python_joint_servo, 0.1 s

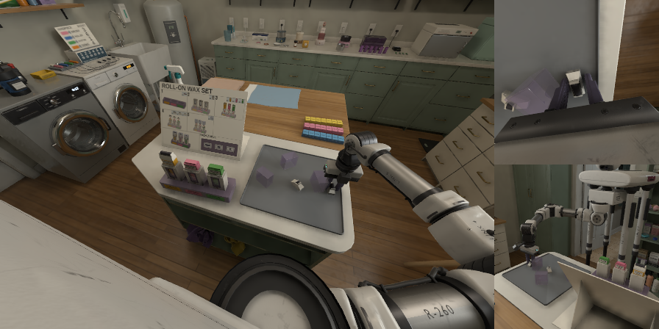R joints 69 93 -94 103 -88 86 26, 720 -150 20, 0 -1 -100, 15 -99 1, 31. Torso joints 633. Base. Camera 244 29 563, 63 24 -74, 36 -93 0
arm.servo_j([1.197, 1.620, -1.633, 1.798, -1.541, 1.507, 0.453])
arm.gripper.move(0.031)
torso.move(0.633)
base.move(0.000, 0.000, 0.000)

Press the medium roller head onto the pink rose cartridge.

arm.gripper.move(0.014)
